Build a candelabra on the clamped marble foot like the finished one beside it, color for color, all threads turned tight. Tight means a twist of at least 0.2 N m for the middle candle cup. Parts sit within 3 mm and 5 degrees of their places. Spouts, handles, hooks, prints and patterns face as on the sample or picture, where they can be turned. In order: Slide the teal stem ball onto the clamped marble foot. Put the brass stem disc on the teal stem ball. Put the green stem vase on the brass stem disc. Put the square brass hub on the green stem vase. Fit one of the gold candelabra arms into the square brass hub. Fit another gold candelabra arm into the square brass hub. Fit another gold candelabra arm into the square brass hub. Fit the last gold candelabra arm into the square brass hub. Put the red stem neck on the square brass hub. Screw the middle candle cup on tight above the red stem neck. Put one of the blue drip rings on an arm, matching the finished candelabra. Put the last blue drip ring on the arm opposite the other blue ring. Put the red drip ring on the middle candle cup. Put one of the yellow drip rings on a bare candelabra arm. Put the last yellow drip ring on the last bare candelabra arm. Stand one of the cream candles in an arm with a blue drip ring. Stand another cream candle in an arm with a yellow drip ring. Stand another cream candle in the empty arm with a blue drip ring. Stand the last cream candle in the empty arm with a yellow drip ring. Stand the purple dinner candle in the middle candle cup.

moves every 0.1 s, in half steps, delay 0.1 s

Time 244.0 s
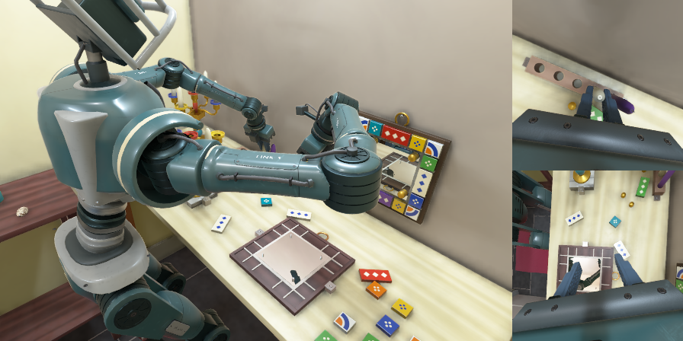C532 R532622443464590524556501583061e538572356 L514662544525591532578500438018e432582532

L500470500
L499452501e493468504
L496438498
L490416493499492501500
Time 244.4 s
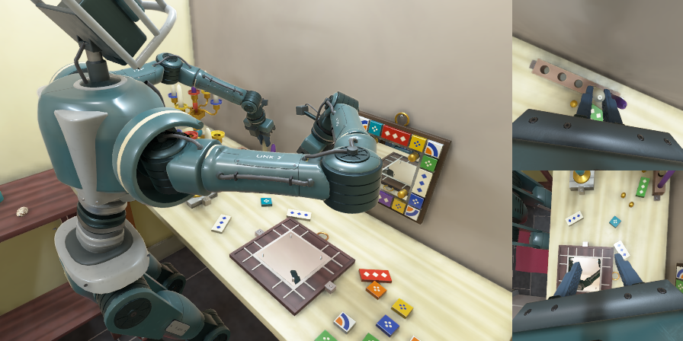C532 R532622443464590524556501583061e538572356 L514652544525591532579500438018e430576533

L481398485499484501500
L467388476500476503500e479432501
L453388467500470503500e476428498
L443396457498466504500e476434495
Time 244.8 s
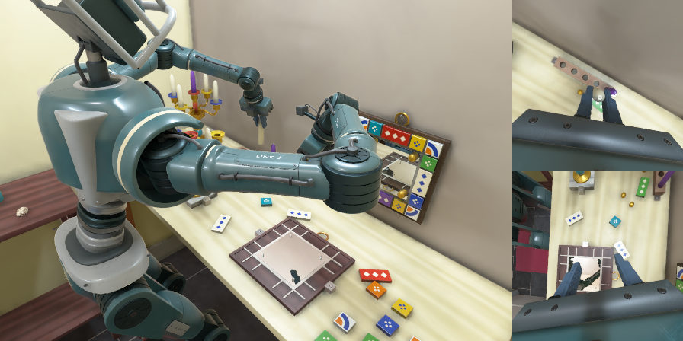C532 R532622443464590524556501583061e538572356 L507629539519592536588501452018e425562534

L435400448498464504500e470438495
L427410442498464504500e469442493
L421420439498464504500e469446491
L416428434498464504500e468450492
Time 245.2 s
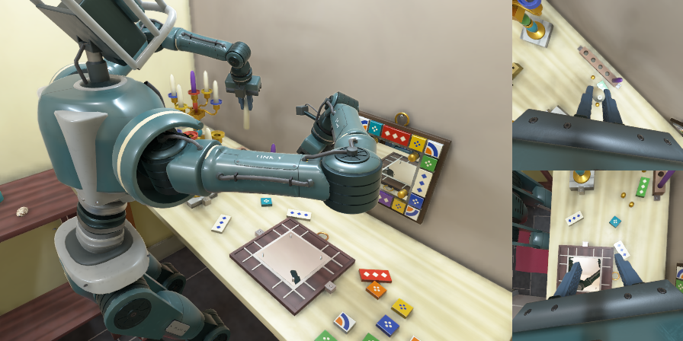C532 R532622443464590524556501583061e538572356 L492609527507592538597502477018e418550533

L413440431497468503500e468456492
L420458435499478501500
L432480445499490501500
L457504463
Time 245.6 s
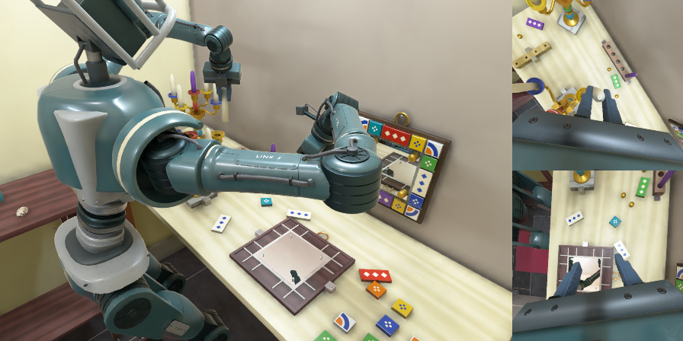C532 R532622443464590524556501583061e538572356 L475599514500592538600503492018e411542532

L479520481499498501500
L493522493
L499514499
L500508500
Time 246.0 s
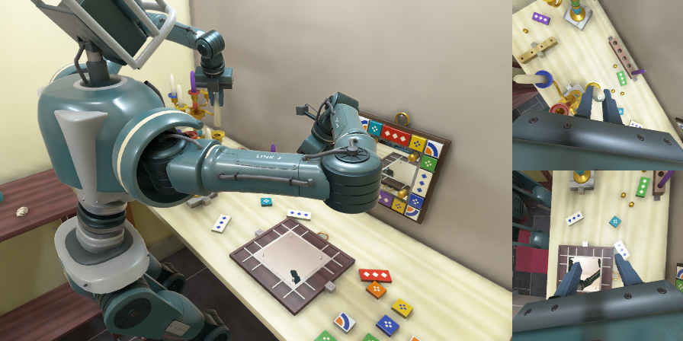C532 R532622443464590524556501583061e538572356 L473603511500593538600503493018e411543532

hold
L500500500
hold
L500502500
L499512499500500503500
L497524497
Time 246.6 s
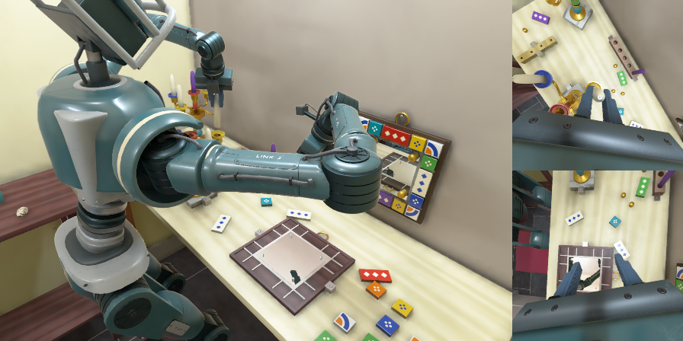C532 R532622443464590524556500583061e538572356 L472604511499593538600503493018e411544533

L497530497501500501500
L499532499e510508499
L500524500e504504499
L501512501
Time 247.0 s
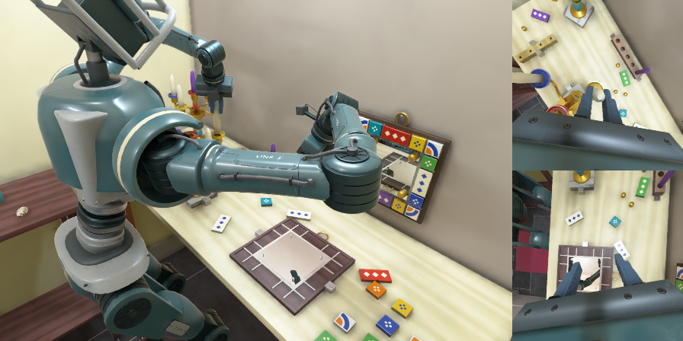C532 R532622443464590524556501583061e538572356 L472610511498592538600505493018e413546533

L501508501
L501510501
L500514500
L500518500
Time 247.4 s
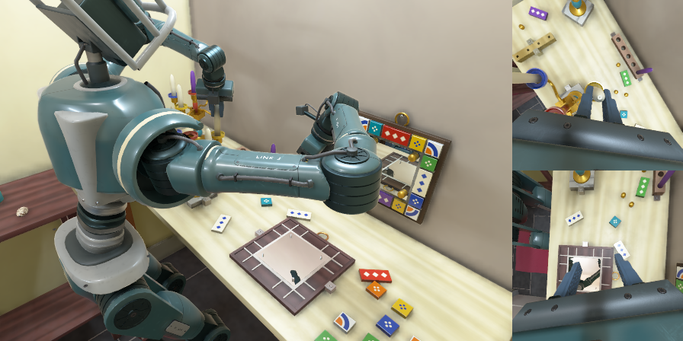C532 R532622443464590524556500583061e538572356 L472612511498592538600505493018e413547533

L500522500
L500526500499500501500
L501528501497500503500
L501528501497500503500
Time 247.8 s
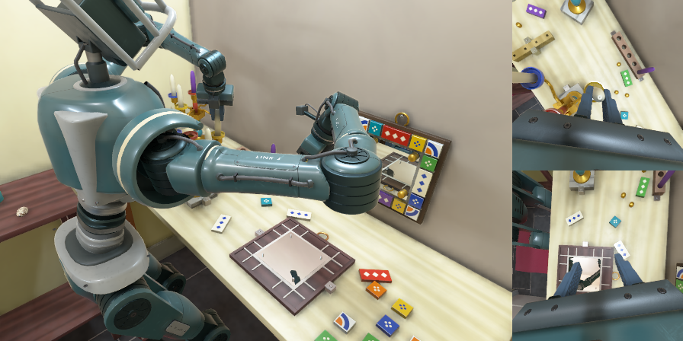C532 R532622443464590524556500583061e538572356 L472616511498592538600505493018e415549534

hold
L499514501
hold
hold
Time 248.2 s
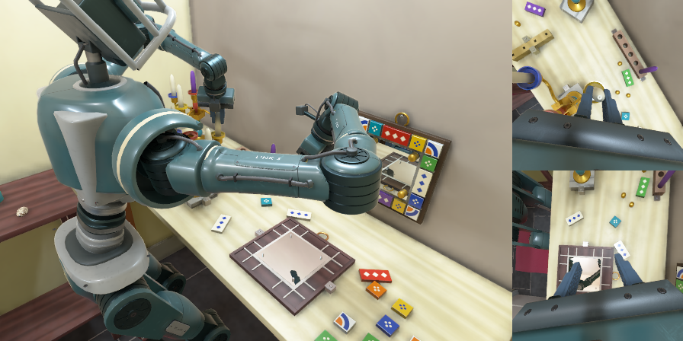C532 R532622443464590524556500583061e538572356 L473618511498593538600505493018e415549534

L496508498501500499500
L493502496504500493500
L492498494507500490500
L492494494507500493500
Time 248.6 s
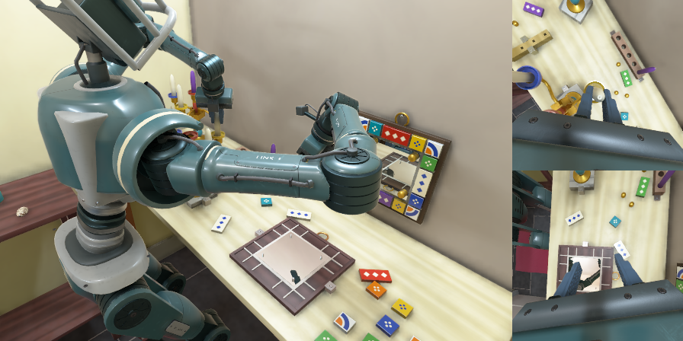C532 R532622443464590524556501583061e538572356 L472617510502591541600501493018e414549534

L494496497504500496500
L496498498501500499512
hold
hold
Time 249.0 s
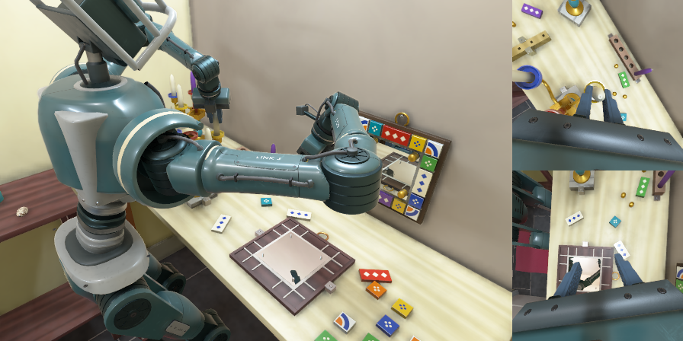C532 R532622443464590524556501583061e538572356 L471617510504590543600499493028e413548534

hold
R500502503 L501496501
R498502516500502500500 L500486500
R496504534500506500500 L500472500
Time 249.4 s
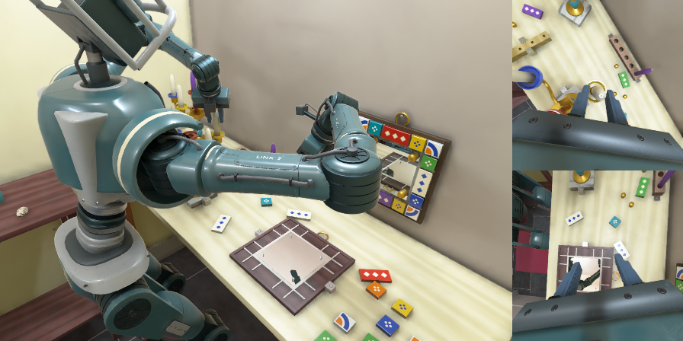C532 R532622444464590524556501583061e539572357 L471615510504590543600499493030e413547534

R491506566501520501500 L497450506e480474494
R487508594501536501500 L491434514497500500500e466472496
R485508616503550503500 L476434533493500501500e442484508
R485508627504556502495 L459448555491500503500
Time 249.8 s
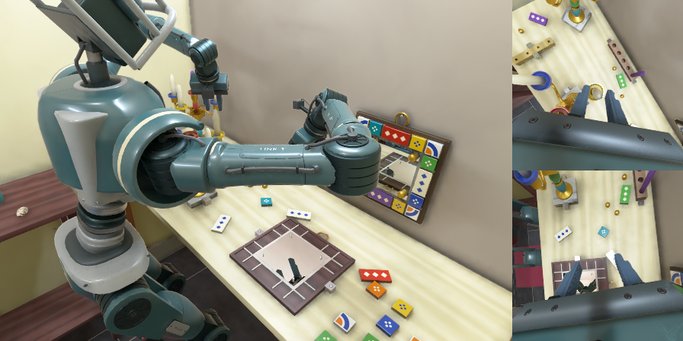C532 R530624463469589533574501567061e542570370 L468603513503591541600499493030e405543534

R484508633504560502500 L444466577489498502500
R486508631507560502492 L433486590486498502500
R489508631507560502500 L429502597486500502500
R487510630506558500491e476474615 L430510595487500501500e401548508
